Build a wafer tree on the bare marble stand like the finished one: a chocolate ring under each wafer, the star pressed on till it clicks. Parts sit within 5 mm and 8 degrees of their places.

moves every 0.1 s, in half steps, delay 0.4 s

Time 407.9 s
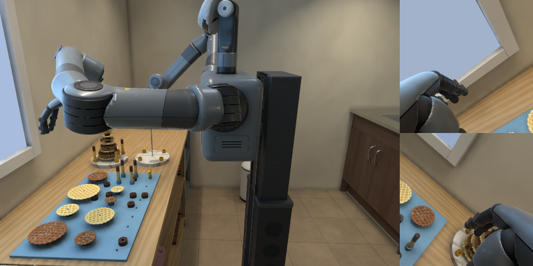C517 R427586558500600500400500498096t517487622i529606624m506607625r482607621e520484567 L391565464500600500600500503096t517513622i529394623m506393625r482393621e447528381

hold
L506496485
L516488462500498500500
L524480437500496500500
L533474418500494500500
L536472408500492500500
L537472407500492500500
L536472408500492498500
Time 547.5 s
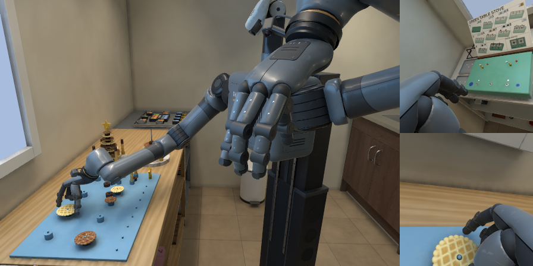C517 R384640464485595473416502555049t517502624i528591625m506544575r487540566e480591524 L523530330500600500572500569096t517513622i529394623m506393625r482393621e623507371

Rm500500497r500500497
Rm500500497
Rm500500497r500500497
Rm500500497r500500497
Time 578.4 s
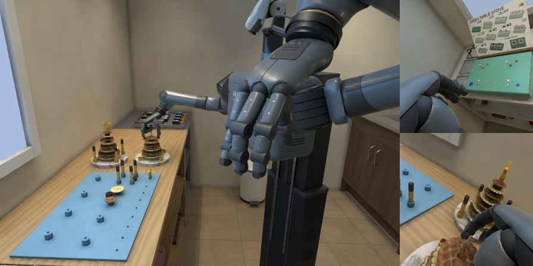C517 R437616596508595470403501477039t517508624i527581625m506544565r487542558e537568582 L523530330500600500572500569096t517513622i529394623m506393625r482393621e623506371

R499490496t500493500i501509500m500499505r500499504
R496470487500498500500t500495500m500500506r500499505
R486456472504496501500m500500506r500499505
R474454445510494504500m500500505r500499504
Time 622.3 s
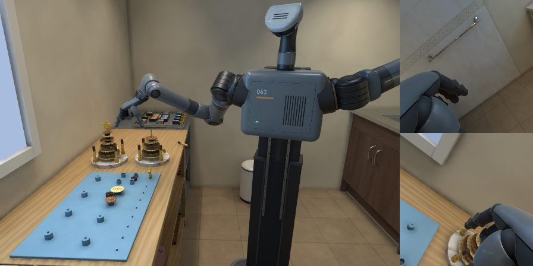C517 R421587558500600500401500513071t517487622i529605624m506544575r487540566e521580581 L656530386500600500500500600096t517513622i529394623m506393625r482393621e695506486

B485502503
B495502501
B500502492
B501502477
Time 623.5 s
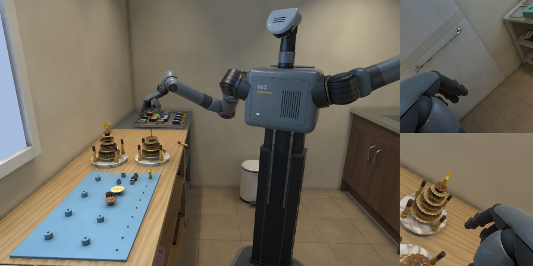C517 R439587608500600500405500530071t517487622i529605624m506544575r487540566e541580614 L642530400500600500516500599096t517513622i529394623m506393625r482393621e698506492

B501502442
B501502451
B501502463
R499498496 L502500498 B500502476
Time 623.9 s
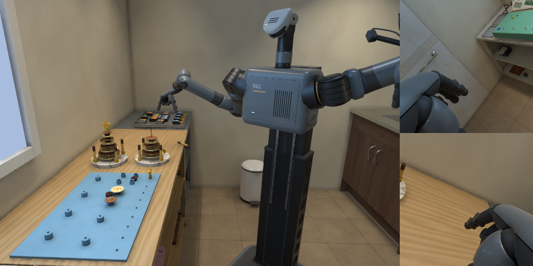C517 R458587640500600500413500550071t517487622i529605624m506544575r487540566e559580624 L610530393500600500537500593096t517513622i529394623m506393625r482393621e685506471

B500502490
R498500500 L506500501
L504500501
hold
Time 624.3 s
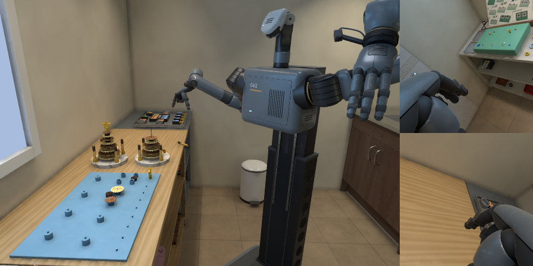C517 R476587661500600500423500564071t517487622i529605624m506544575r487540566e574580629 L585530392500600500552500585096t517513622i529394623m506393625r482393621e671506456

R500500498
hold
hold
hold
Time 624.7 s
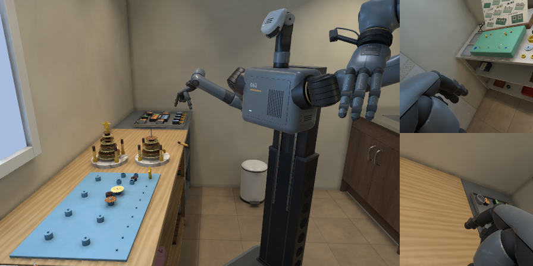C517 R477587662500600500423500564071t517487622i529605624m506544575r487540566e574580629 L585530393500600500553500585096t517513622i529394623m506393625r482393621e671506457

B500500500
hold
hold
hold
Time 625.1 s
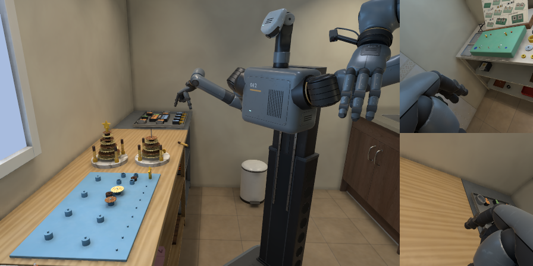C517 R477587662500600500423500564071t517487622i529605624m506544575r487540566e574580629 L585530393500600500553500585096t517513622i529394623m506393625r482393621e671506457

hold
hold
hold
hold
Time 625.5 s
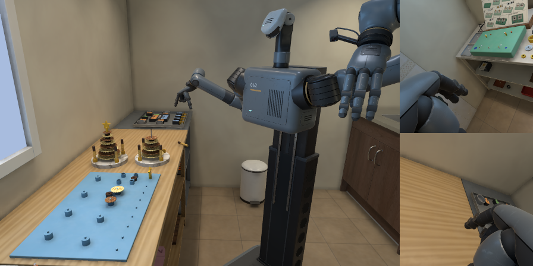C517 R477587662500600500423500564071t517487622i529605624m506544575r487540566e574580629 L585530393500600500553500585096t517513622i529394623m506393625r482393621e672506457

hold
hold
hold
hold
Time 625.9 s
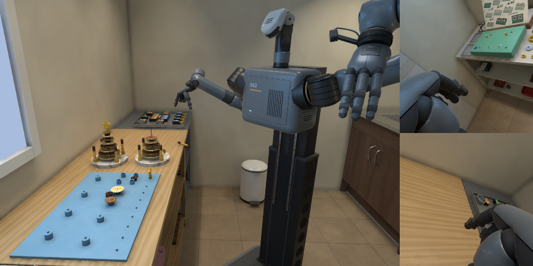C517 R477587662500600500423500564071t517487622i529605624m506544575r487540566e574580629 L585530393500600500553500585096t517513622i529394623m506393625r482393621e671506457

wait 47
R500502500t500503501i500499500
R496518501500498500500t500513502i500494501
R492534501498492500500t500517500i499489501
R492544501496482499500t500515496i499485499
R491550503494472499500t500512491i499487495
R493548503494468499500t500512486i499488489
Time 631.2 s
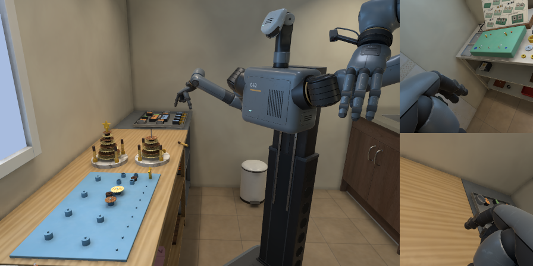C517 R476588662500600500423500564067t517491623i529603624m506544575r487540566e574581628 L585530392500600500553500585096t517513622i529394623m506393625r482393621e671506457

R495544503494466501500t500511488i499488486
R493542503492466501500t500510492i499489489
R493542503492468499500t500509497i499490494
R494540501494468499500t500502499i500498498
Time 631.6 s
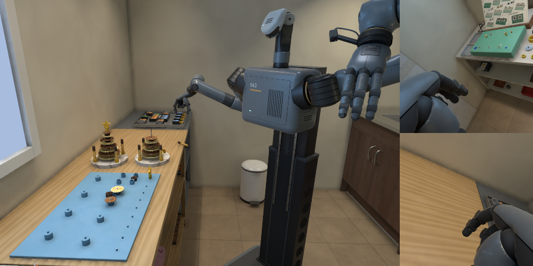C517 R475599662502600496412503548037t517510615i527585620m506544575r487540566e575582627 L585530393500600500553500585096t517513622i529394623m506393625r482393621e671506457

R496538501494468499500t500510498i499491497m500500498r500500498
R494536501492466499500t500502500i500497500m500500501r500500501
R494538501492466499500m500500501r500500501
R494538501492468499500t501500500i500497500m500500501r500500501
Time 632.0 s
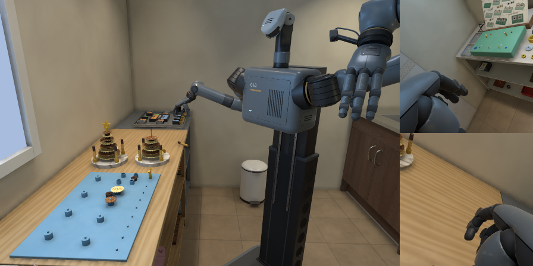C517 R473608662504600491403506524021t517521607i526572609m506544575r487540566e575581628 L585530393500600500553500585096t517513622i529394623m506393625r482393621e671506457

R494538501494468499500t501510497i499488496m500500497r500500497
R494538501494466499500t500500499i500498500m500500499r500500499
R496540501492468499500t499497501i500504502r500500501
R495540503492468499500m500500502
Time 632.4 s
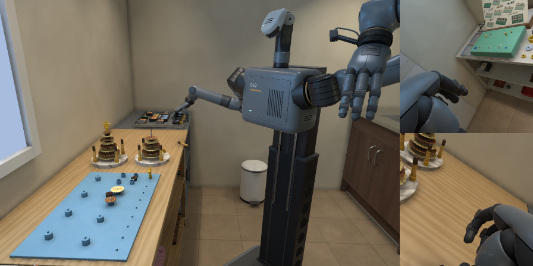C517 R472617662508599486400508498016t518524607i526569608m506544575r487540567e570580630 L585530393500600500553500585096t517513622i529394623m506393625r482393621e671506457

R493542503494468499500m500500501
R494544501494468499500
R492544501494466499500
R492548501494466499500
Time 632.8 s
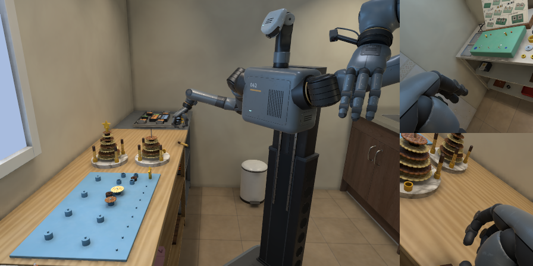C517 R472626663513598483404508472015t517525607i526568609m506544574r487540566e562579633 L585530393500600500553500585096t517513622i529394623m506393625r482393621e671506457

R494552501494470499500
R496550501496482499500
R496542501
R498524500
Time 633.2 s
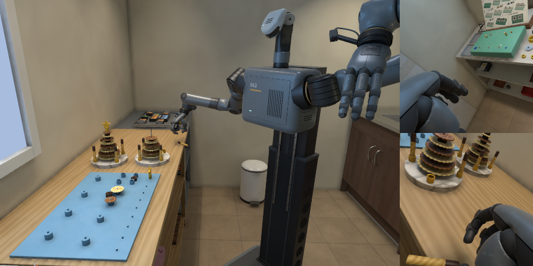C517 R470634663517597482413506451016t517524607i526569609m506544575r487540567e554579635 L585530393500600500553500585096t517513622i529394623m506393625r482393621e671506457

hold
hold
hold
R503506494
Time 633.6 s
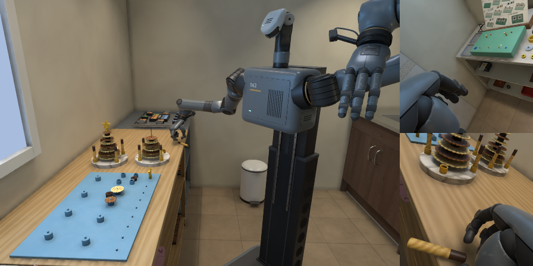C517 R469645663520596481419505441016t517524607i526569609m506544575r487540567e544580634 L585530393500600500553500585096t517513622i529394623m506393625r482393621e671506457

R506514489500498500500
R504518490
R501516494
hold
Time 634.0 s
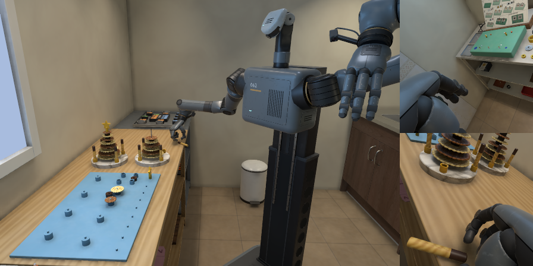C517 R470645662520596482419505442016t517524607i526569609m506544575r487540567e545580634 L585530393500600500553500585096t517513622i529394623m506393625r482393621e671506457

R500502500
hold
hold
hold
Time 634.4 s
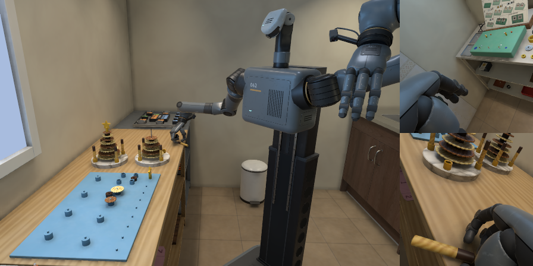C517 R470648661520596482420505441016t517524607i526569609m506544575r487540567e545581633 L585530393500600500553500585096t517513622i529394623m506393625r482393621e671506457

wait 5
R500502500500502500500
hold
R500502500
R500502500
R500502500
R500502498
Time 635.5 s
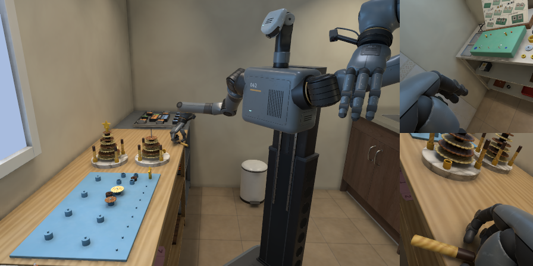C517 R470648661520596482419505441016t517524607i526569609m506544575r487540567e545582633 L585530393500600500553500585096t517513622i529394623m506393625r482393621e671506457

hold
R500500500
hold
hold
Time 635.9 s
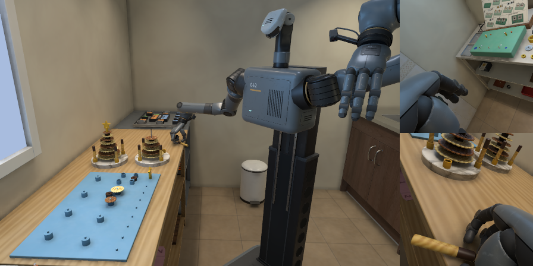C517 R470649661520596481419505441016t517524607i526569609m506544575r487540567e545582633 L585530393500600500553500585096t517513622i529394623m506393625r482393621e671506457

Rt500505500i499495500
hold
R500500500500498498500i499495500
Ri499495500
R500500500500500500500t500501500i499495500
Rt500502500i499495500
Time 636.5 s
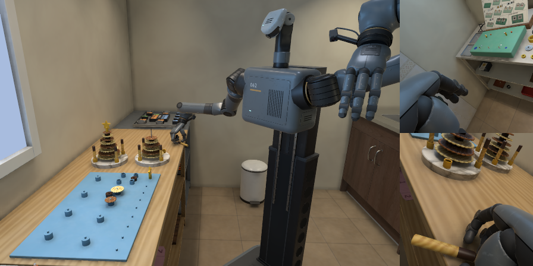C517 R470649661520596481419505441011t517527608i526565609m506544575r487540567e545582633 L585530393500600500553500585096t517513622i529394623m506393625r482393621e671506457

R500500500t500503500i499495500
Rt500503500i499495500
Rt500503500i499495500
Rt500500499i500499499
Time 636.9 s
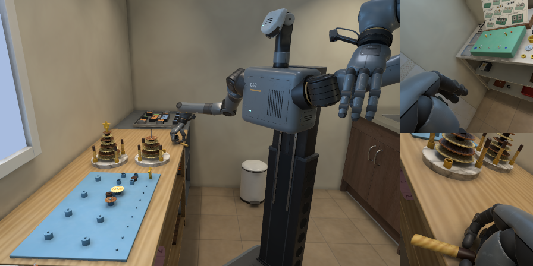C517 R470649661520596482419506441007t517529608i525560609m506544575r487540567e544582633 L585530393500600500553500585096t517513622i529394623m506393625r482393621e671506457

R500502500t501502498i500498497m500500497r500500497
hold
Rt501504499i500496499m500500497r500500497
Rm500500497r500500497
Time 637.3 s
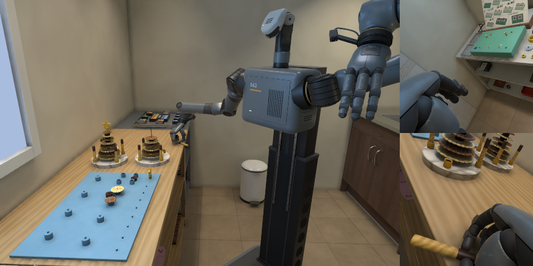C517 R470649661520596482419506441003t517531608i525556610m506544575r487540567e544582633 L585530392500600500553500585096t517513622i529394623m506393625r482393621e671506457

Rm500500497r500500497
Rm500500497r500500497
Rt500503499m500500497r500501498
R500498500
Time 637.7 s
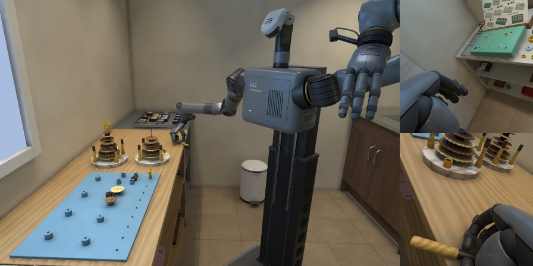C517 R470649661520596482419506441001t517532607i525555609m506544571r487540563e544582633 L585530393500600500553500585096t517513622i529394623m506393625r482393621e671506457

R500494500
R500488500
R498480500
R492466499
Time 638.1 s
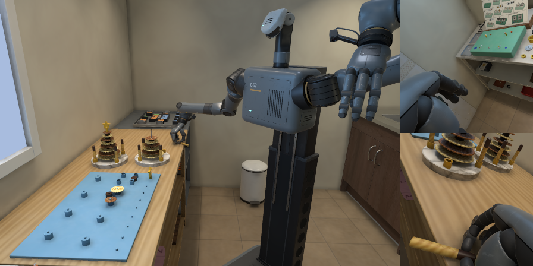C517 R470649661520596482419506441001t517532607i525554609m506544568r487541560e544582633 L585530392500600500553500585096t517513622i529394623m506393625r482393621e671506457

R486450496
R481434493
R475418492
R471408489502500502500
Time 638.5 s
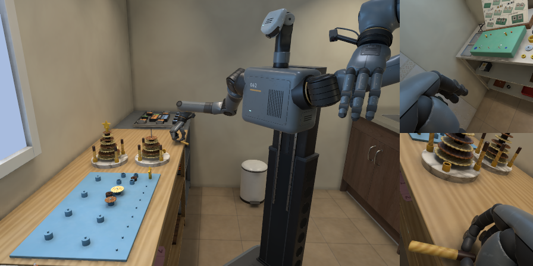C517 R469644661520596482419506441001t517532607i525554609m506544567r487541560e545580634 L585530393500600500553500585096t517513622i529394623m506393625r482393621e671506457

R471406489507500507500
R474406488512502512500
R472404484516502515500
R469408477518502515500
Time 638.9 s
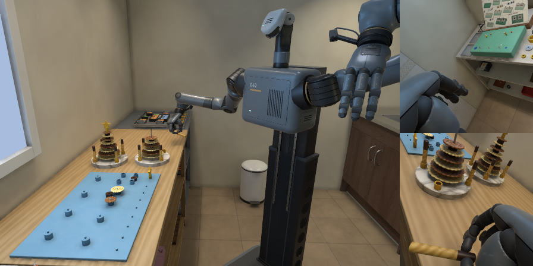C517 R464627659519597483419506441001t517532607i525554609m506544567r487541560e546577637 L585530393500600500553500585096t517513622i529394623m506393625r482393621e671506457

R466412469520502517500
R464420456519502519500
R462428444521502519500
R460438431521504519500
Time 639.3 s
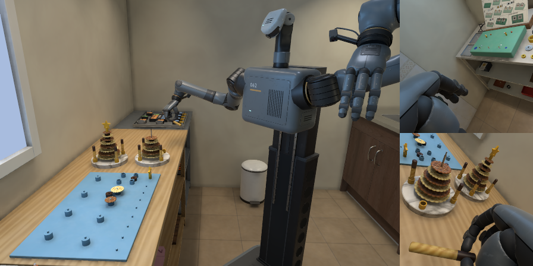C517 R457606656509599494418504443001t517532607i525554609m506544567r487541560e549573639 L585530393500600500553500585096t517513622i529394623m506393625r482393621e671506457

R460448421523504520500
R461460415523502522500
R459470409525502522500
R460480405525502522500
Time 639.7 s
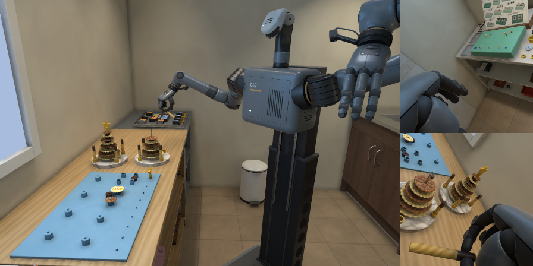C517 R448590644494599511417501445001t517532607i525554609m506544567r487541560e551573639 L585530393500600500553500585096t517513622i529394623m506393625r482393621e671506457

R462488403525502524500
R465494401525502524500
R465496399527502522500
R465498399527504524500
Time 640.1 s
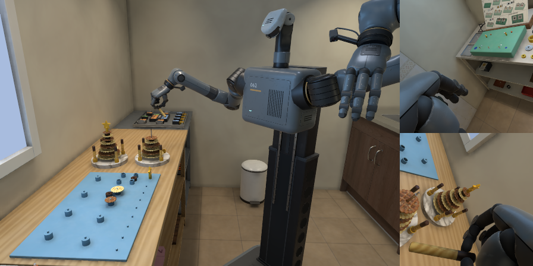C517 R439583624478593529416497446001t517532607i525554609m506544567r487541560e549574638 L585530393500600500553500585096t517513622i529394623m506393625r482393621e671506457

R465498399525504524500e436498492
R465498401525502522500
R465500401525502522500
R465504401525502522500t501504499i500496498r500500499
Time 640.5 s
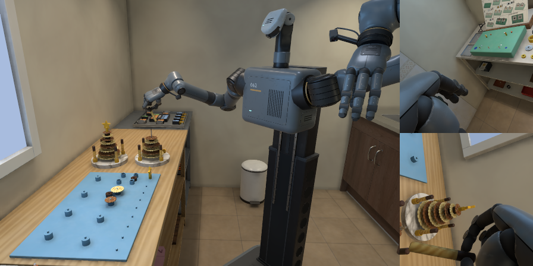C517 R432581605465582545415493447001t517532607i525554609m506544567r487541560e543575637 L585530393500600500553500585096t517513622i529394623m506393625r482393621e671506457

R465506401525502520500
R464510403523502520500
R466518406521502519500
R467530410520500517500
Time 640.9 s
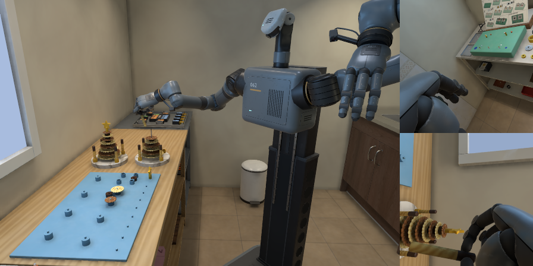C517 R423581581452562562416487447001t517532607i525554609m506544567r487541560e520574632 L585530393500600500553500585096t517513622i529394623m506393625r482393621e671506457

R471540415518500515500
R474550421516500515500
R476562432516500515500
R480574446511500510500
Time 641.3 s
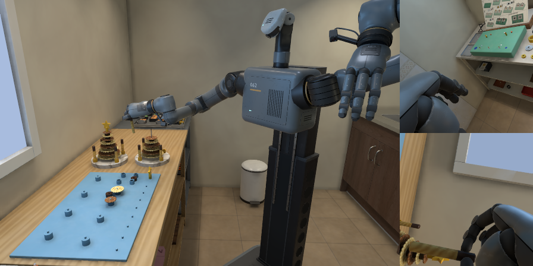C517 R416584560445542572417484447001t517532607i525554609m506544567r487541559e502576618 L585530392500600500553500585096t517513622i529394623m506393625r482393621e671506457

R486582461
R492586474
R494586485
R495572491e501514480
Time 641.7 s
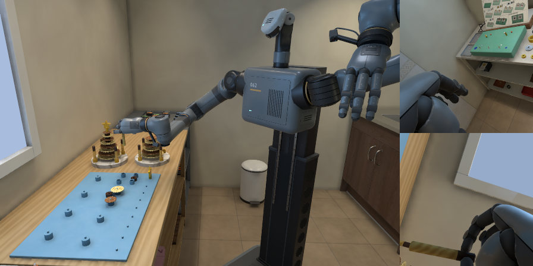C517 R411596545442528577418481445001t517532607i525554609m506544567r487541559e496583602 L585530392500600500553500585096t517513622i529394623m506393625r482393621e671506457

R497554493
R499532496500500500500
R500512498
hold
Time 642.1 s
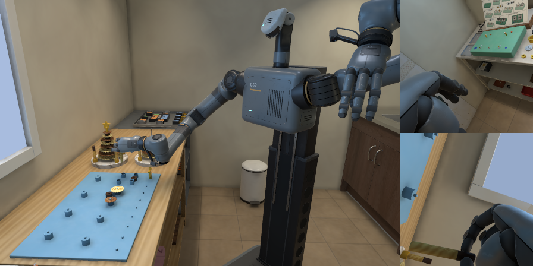C517 R409614541442527577419481445001t517532607i525554609m506544567r487541559e497588595 L585530393500600500553500585096t517513622i529394623m506393625r482393621e671506457

hold
hold
R504506499496500499500
R509512497490500500500
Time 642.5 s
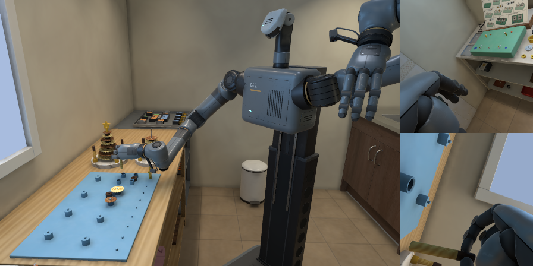C517 R409618540442527577419481445001t517532607i525554609m506544567r487541559e497589593 L585530392500600500553500585096t517513622i529394623m506393625r482393621e671507457

R509512495488500500500
R507510497490500500500
R504506499
hold
hold
